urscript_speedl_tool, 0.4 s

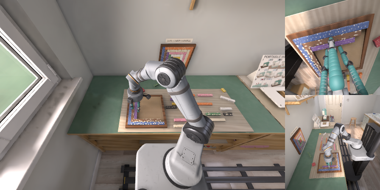R -47 669 424, 0 100 -1, -51 0 86, 45. Base. Head 0 50. Camera 1519, 0 77 64, 100 0 0

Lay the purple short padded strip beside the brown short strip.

speedl(in_tool([-0.038, -0.011, -0.037, 0.01, 0.01, 0.19]), a=5)
rq_move(159)
set_base([0.000, 0.000, 0.000])
set_head([0.00, 0.00])
